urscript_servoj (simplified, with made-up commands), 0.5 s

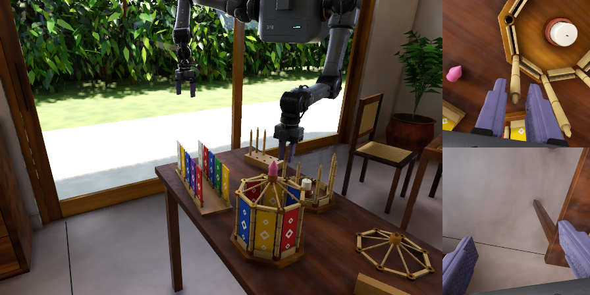R joints -44 114 2 121 -43 -6 129, 310 -435 303, 0 0 -100, 0 100 0, 94. L joints 7 0 -2 87 7 -94 -5, 478 241 175, 1 0 -100, 0 100 0, 25. Torso joints 658. Base. Camera 1378 626 600, -74 -56 -38, -61 79 1
right: servoj([-0.7686, 1.9957, 0.0274, 2.1198, -0.7433, -0.1001, 2.2536])
right: rq_move(0)
left: servoj([0.1254, 0.0012, -0.0381, 1.5199, 0.1219, -1.6336, -0.0820])
left: rq_move(187)
set_torso([0.658])
set_base([0.000, 0.000, 0.0000])

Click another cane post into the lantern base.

right: servoj([-0.7733, 1.9961, 0.0296, 2.1186, -0.7414, -0.1014, 2.2536])
left: servoj([0.1295, -0.0127, 0.0147, 1.5959, -0.0804, -1.7174, 0.0684])
set_base([0.000, 0.000, -0.0002])
